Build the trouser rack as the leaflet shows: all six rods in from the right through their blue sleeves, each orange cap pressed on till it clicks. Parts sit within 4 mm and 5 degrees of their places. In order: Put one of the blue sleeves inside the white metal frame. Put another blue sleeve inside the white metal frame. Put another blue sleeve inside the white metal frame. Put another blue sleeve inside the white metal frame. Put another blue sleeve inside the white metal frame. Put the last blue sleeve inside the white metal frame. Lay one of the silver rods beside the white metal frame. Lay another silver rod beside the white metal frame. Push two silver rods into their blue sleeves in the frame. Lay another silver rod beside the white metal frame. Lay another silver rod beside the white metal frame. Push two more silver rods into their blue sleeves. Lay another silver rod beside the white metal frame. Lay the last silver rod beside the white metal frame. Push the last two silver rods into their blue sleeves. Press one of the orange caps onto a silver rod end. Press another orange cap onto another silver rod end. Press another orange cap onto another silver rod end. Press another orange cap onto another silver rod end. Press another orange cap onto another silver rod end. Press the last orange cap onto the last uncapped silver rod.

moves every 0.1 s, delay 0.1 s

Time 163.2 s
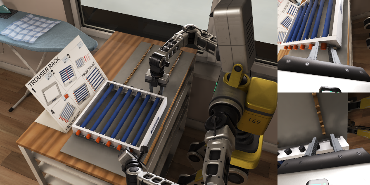C544 R516752507500600500592500460042e562698563 L484750418489552585570565469028e544692335

R502495503 L500498494
R506487513 L499493483
R509475520500500500528e516484512 L497487479
R508463519 L496482484
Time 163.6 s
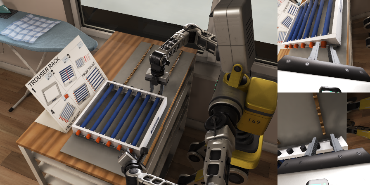C544 R517749509500600500592500460042e564697565 L484749415489552585570565469028e546691334

R506459514 L495477487500500499540
R505465510 L493471485500500500540
R503477507 L493471486500500500527
R501490503 L495476488
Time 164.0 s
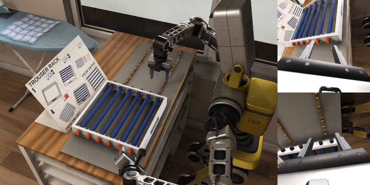C544 R520733516500600500592500460070e569689568 L481739408489552585570565469068e550689334

R500498501 L497485493
L499494497
hold
L499500500
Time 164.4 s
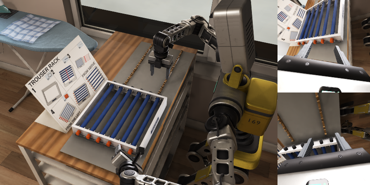C544 R520731517500600500592500460070e570688569 L480732405489552585570564469069e552688333

hold
hold
hold
hold
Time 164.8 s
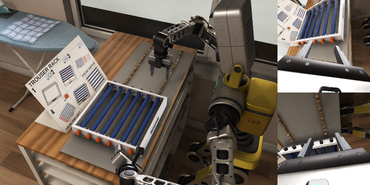C544 R520731517500600500592500460070e570688569 L480732404489552585570564470069e552688333

hold
hold
hold
hold
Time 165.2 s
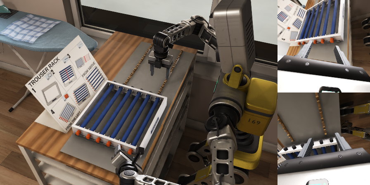C544 R520731517500600500592500460070e570688569 L480732405489552585570564470069e552688333

hold
